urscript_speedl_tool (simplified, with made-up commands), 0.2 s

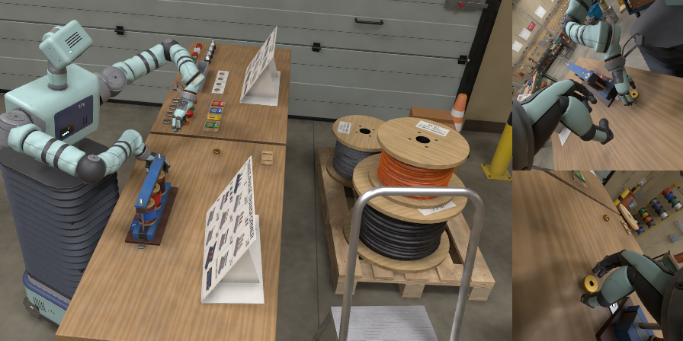R -321 1245 1715, 0 100 0, 90 0 43, 42, tips 12 12 105, 20 67 105, 5 67 105. L -234 1075 1778, 0 100 0, 33 0 94, 21, tips 14 -16 91, 14 -63 91, 6 -37 62. Base. Camera 2085, 3 58 82, 100 -6 0

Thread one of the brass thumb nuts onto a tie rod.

right: speedl(in_tool([0.002, 0.003, 0.018, 0.00, 0.00, 0.00]), a=5)
right: rq_move(121)
right: set_thumb([0.000, 0.000, 0.000])
right: set_index([0.000, 0.000, 0.000])
right: set_middle([0.000, 0.000, 0.000])
left: speedl(in_tool([0.000, 0.000, 0.000, 0.00, 0.00, 0.00]), a=5)
left: rq_move(188)
left: set_thumb([0.000, 0.000, 0.000])
left: set_index([0.000, 0.000, 0.000])
left: set_middle([0.000, 0.000, 0.000])
set_base([0.000, 0.000, 0.00])
